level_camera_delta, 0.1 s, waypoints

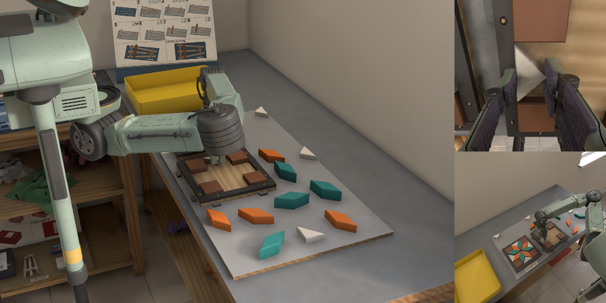R -48 831 1456, 0 100 0, 36 0 -93, 32. Base. Camera 886, -1 49 87, 100 1 0

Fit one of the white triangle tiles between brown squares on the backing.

R500501500500501500509 B500500500
